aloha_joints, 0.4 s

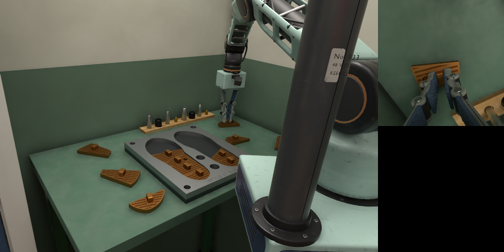R joints -22 63 -27 62 27 61 151, 666 98 885, 0 0 -100, -40 91 0, 12. Torso joints 398. Base. Camera -376 280 1284, 92 -3 -39, -1 -100 5
[-0.382, 1.099, -0.463, 1.079, 0.473, 1.062, 2.639, 0.09, 0.398, 0.000, 0.000, 0.000]

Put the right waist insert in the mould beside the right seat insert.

[-0.398, 0.995, -0.442, 1.163, 0.422, 1.071, 2.473, 0.00, 0.398, 0.000, 0.000, 0.000]
